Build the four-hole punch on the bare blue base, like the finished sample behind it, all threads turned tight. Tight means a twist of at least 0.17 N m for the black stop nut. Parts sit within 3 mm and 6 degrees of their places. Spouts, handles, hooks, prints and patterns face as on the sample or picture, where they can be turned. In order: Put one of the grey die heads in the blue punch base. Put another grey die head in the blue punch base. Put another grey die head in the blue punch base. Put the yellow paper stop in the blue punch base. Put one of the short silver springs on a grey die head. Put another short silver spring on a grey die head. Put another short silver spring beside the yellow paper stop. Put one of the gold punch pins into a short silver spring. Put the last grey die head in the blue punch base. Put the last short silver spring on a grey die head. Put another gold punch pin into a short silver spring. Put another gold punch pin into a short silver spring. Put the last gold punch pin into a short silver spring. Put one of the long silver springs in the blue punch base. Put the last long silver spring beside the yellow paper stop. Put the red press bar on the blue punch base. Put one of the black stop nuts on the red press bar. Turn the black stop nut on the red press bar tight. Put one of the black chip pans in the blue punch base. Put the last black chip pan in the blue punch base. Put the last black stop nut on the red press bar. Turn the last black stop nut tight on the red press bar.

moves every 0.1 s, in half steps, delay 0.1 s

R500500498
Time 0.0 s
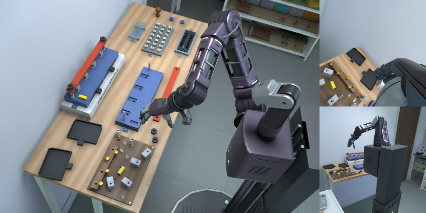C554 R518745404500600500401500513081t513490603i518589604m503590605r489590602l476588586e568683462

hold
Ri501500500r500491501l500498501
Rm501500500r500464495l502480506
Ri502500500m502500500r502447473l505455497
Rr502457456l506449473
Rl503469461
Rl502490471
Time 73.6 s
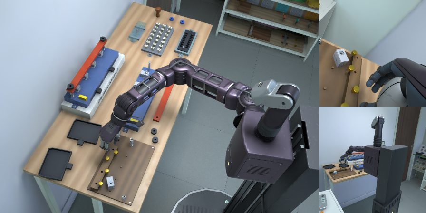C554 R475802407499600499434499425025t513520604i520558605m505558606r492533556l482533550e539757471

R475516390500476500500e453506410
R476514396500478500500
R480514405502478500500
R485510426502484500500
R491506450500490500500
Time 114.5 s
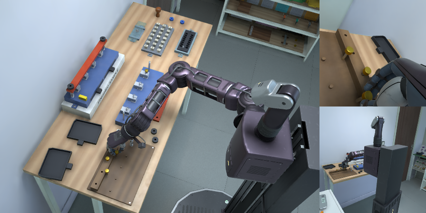C554 R481816414500600500403500476010t513525604i520549605m505547606r491534555l482532550e542760475

Rt501511497i499495498m500496498r500500497l501500498
R502488498i499494498l501501498
R502468498i499493498m500495498r500500498l501500498
R504448511r500500498l500500498
R510438534500498500500t501510497r500500498l500500498e520460534
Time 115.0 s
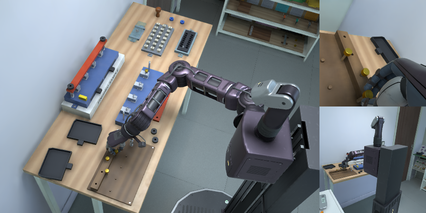C554 R481812414500600500403500476009t513527604i520549605m505547605r492534552l483533546e543758476

R517438564500496500500t501511497r500500498e538456551
R523448587500496500500r500500498l500501498e556462563
R526454602500494500500i498493497r500501498
R526458604500494500500t502512496i498492497m499494497r500501498
R526462604500494500500t502513496l500501499
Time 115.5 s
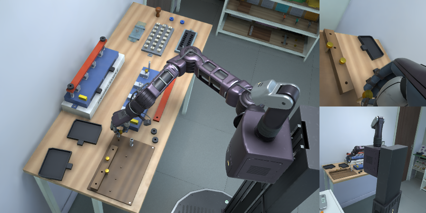C554 R486798435499600500404499473009t513527604i520548605m505547605r492534549l482534544e557749492

R526466604r500501499
R526478606500496500500
R527492609500494500500r500501499
R527506610500494502500t502514495i498492497
R527514610500494502500
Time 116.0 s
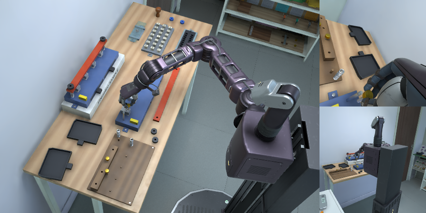C554 R492793463499600499405498468008t513527604i520548605m504547605r492536547l482535543e576747502

R527516610500494500500
R527516610502494500500
R524516606502494500500
R524516602502494500500
R521512585e513498504
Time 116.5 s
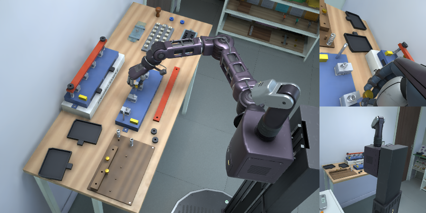C554 R499797492498600499407498463008t513527604i520549605m504547605r492536547l482535543e587748505

R515508562500496500500e508494501
R510504536e502496500
R504502513e504502499
R502500500502500500500
hold
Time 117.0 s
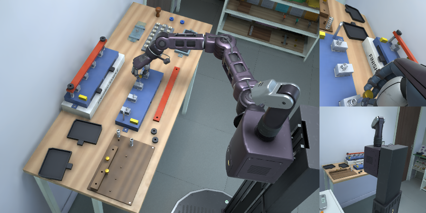C554 R501799504498600498408497461008t513527604i520549605m504547605r492536547l482535543e588748505

hold
R501500496
R501504494496500499500
R503506494
R503508496
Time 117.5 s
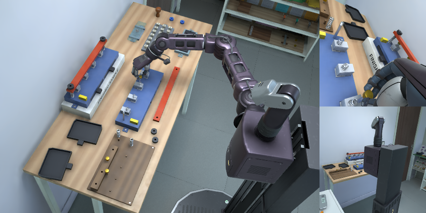C554 R502800504498600497408497461008t513527604i520549605m504547605r492536547l482535543e588748505

R503510496
R501510496
R500510498
R500508498
R500508498i498491496m500495498
